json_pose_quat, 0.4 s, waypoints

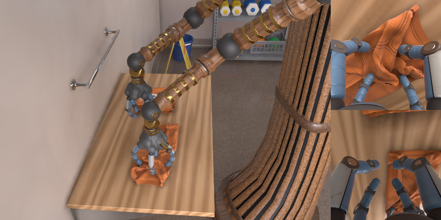R 666 -210 102, 0 0 -100, -47 88 0, 50, tips 0 -34 179, 34 0 179, 0 35 179, -35 0 179. L 650 82 24, 0 0 -100, 28 96 0, 90, tips 0 52 179, 60 0 178, 0 -58 178, -65 0 177. Base. Camera 788 1174 1080, -14 -81 -57, -98 20 -3
{"right": {"position": [0.666, -0.210, 0.102], "rotation": [0.000, 0.244, -0.970, -0.001], "gripper": 0.050, "thumb": [0.000, -0.034, 0.179], "index": [0.034, 0.000, 0.179], "middle": [0.000, 0.035, 0.179], "ring": [-0.035, 0.000, 0.179]}, "left": {"position": [0.650, 0.082, 0.024], "rotation": [0.001, -0.143, -0.990, -0.001], "gripper": 0.090, "thumb": [0.000, 0.052, 0.179], "index": [0.060, 0.000, 0.178], "middle": [0.000, -0.058, 0.178], "ring": [-0.065, 0.000, 0.177]}, "base": [0.000, 0.000, 0.000]}

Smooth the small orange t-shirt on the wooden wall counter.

{"right": {"rotation": [0.000, 0.243, -0.970, -0.002], "thumb": [0.000, -0.035, 0.179], "index": [0.034, 0.000, 0.180], "middle": [0.000, 0.036, 0.179]}, "left": {"gripper": 0.092, "thumb": [0.000, 0.051, 0.179], "index": [0.053, 0.000, 0.179], "middle": [0.000, -0.059, 0.179], "ring": [-0.053, 0.000, 0.179]}}
